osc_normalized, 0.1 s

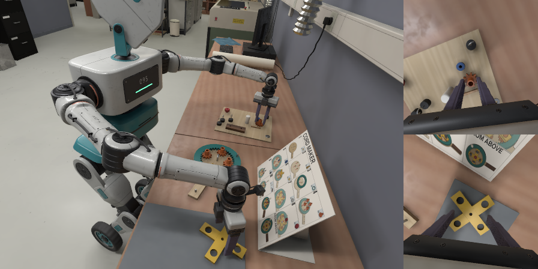R 621 -228 44, 0 0 -100, 61 -79 0, 98. L 541 548 37, 0 0 -100, 100 -1 0, 36. Base. Camera 690 -639 730, -32 74 -59, 89 45 8

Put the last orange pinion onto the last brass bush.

[0.000, 0.000, 0.000, 0.000, 0.000, 0.000, -0.53, 0.000, 0.000, 0.000, 0.000, 0.000, 0.000, 1.00, 0.000, 0.000, 0.000]
